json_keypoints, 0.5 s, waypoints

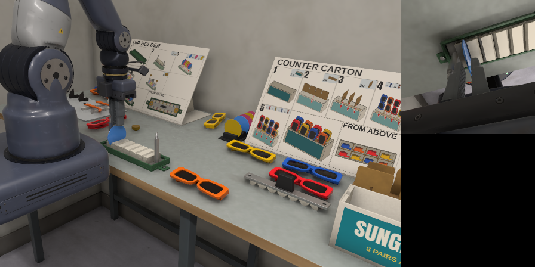R 285 36 888, 1 0 -100, 2 -100 0, 12. Base. Camera -250 -661 1180, 75 56 -35, 62 -79 5
{"arm": {"points": [284.1, 36.3, 1007.9, 284.6, 52.2, 887.9, 285.1, 20.3, 887.9]}, "base": [0.0, 0.0, 0.000]}

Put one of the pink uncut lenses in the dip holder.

{"arm": {"points": [360.9, -0.5, 1056.1, 370.7, 13.0, 936.2, 361.1, -17.4, 936.2]}, "base": [0.0, 0.1, 0.000]}
